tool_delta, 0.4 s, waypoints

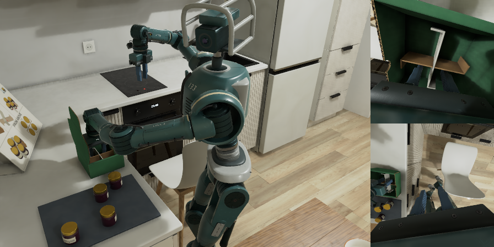R -203 537 1398, -1 100 0, 56 0 83, 30. L -388 805 1149, -6 99 12, -83 2 -56, 44. Base. Camera 839, 0 49 87, 100 0 0

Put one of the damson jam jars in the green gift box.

L499500497500500500512
